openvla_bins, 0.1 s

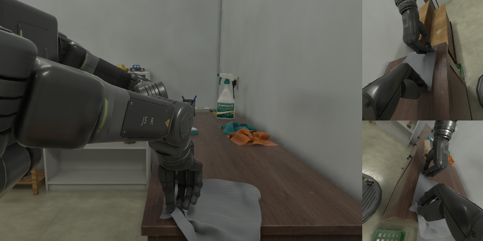R -17 172 599, -1 98 18, 23 -18 96, 0, tips 16 39 124, 22 54 126, 4 53 125, -12 48 121, -27 50 109. L -23 143 744, 3 98 21, -56 -15 81, 0, tips 9 -42 124, 18 -48 125, 3 -49 126, -12 -47 122, -28 -49 109. Base. Camera 1108, 1 -98 -18

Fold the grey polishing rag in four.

123 128 130 128 128 128 0 128 128 128 128 128 128 128 128 128 128 128 128 128 128 128 123 129 130 128 128 128 0 128 128 128 128 128 128 128 128 128 128 128 128 128 128 128 128 128 128
